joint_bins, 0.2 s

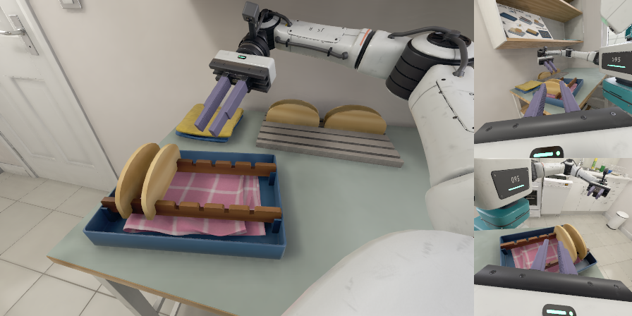R joints 116 56 -110 75 -18 95 -88, 441 -210 150, -28 80 -53, 94 35 3, 23. L joints 107 56 -116 73 13 83 82, 492 178 179, -13 -99 -1, -99 13 0, 35. Torso joints 132. Base. Head -37 38. Camera 139 -52 334, 63 -47 -61, -60 -80 0

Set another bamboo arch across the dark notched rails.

144 157 116 137 121 125 137 47 128 128 128 128 128 128 128 69 127 128 128 128 128 128
